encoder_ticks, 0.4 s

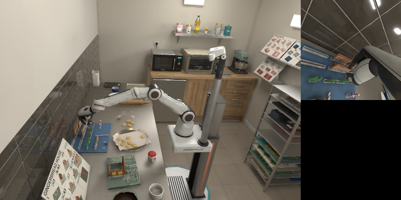R joints -4 48 61 -60 52 36, 881 -62 137, 0 -29 -96, 91 -39 12, 5, tips 21 47 176, 22 85 178, 9 62 106, -14 57 94, -30 56 85. Torso joints 581. Base. Camera 561 1350 1100, -12 -88 -46, -99 11 6
2004,2598,2742,1365,2635,2456,5,21,47,176,22,85,178,9,62,106,-14,57,94,-30,56,85,581,0,0,2048

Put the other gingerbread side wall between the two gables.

2003,2598,2742,1363,2635,2457,5,21,47,176,22,85,178,9,62,105,-14,57,94,-31,56,84,581,2,-39,2048
